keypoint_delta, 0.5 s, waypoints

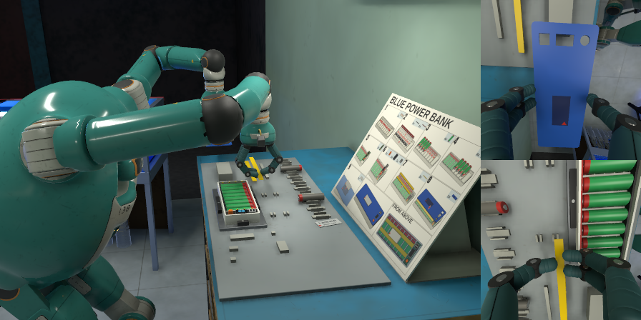R 39 423 1116, 1 100 1, -99 2 -13, 6, tips 0 -13 129, 12 10 130, -12 10 130. L -85 392 1412, 1 100 0, -99 1 -12, 76, tips 0 48 146, 12 -45 147, -12 -45 147. Base. Camera 481, -1 32 95, 100 2 0

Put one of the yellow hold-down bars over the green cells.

R469503382492501499505501501t500504498i500497498m500498499 L500501500514499502485499498t500494500i500505500m500505500 B500500500
